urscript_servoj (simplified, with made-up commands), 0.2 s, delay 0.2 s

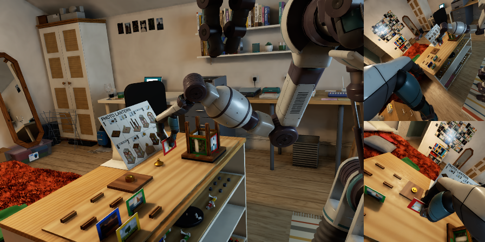R joints 15 29 -10 131 6 -98 41, 543 -279 204, 2 -2 -100, 94 -35 3, 0, tips 22 50 153, 34 66 155, 9 68 154. L joints 90 127 -56 135 133 -72 -33, 247 454 572, 0 0 -100, -71 70 0, 119, tips 22 14 152, 30 -130 154, 6 -130 154. Torso joints 557. Base. Camera 294 758 568, 17 -95 -25, -98 -16 -8
right: servoj([0.2635, 0.4988, -0.1795, 2.2794, 0.1082, -1.7156, 0.7079])
right: rq_move(255)
right: set_thumb([0.022, 0.050, 0.153])
right: set_index([0.034, 0.066, 0.155])
right: set_middle([0.009, 0.068, 0.154])
left: servoj([1.5672, 2.2169, -0.9734, 2.3580, 2.3164, -1.2605, -0.5706])
left: rq_move(0)
left: set_thumb([0.022, 0.014, 0.152])
left: set_index([0.030, -0.130, 0.154])
left: set_middle([0.006, -0.130, 0.154])
set_torso([0.557])
set_base([0.000, 0.000, 0.0000])

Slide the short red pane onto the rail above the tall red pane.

right: servoj([0.2283, 0.6050, 0.0374, 2.3200, 0.2899, -1.7341, 0.6275])
right: set_thumb([0.024, 0.073, 0.144])
right: set_index([0.031, 0.055, 0.150])
right: set_middle([0.008, 0.058, 0.150])
left: servoj([1.5664, 2.2168, -0.9721, 2.3588, 2.3155, -1.2610, -0.5694])
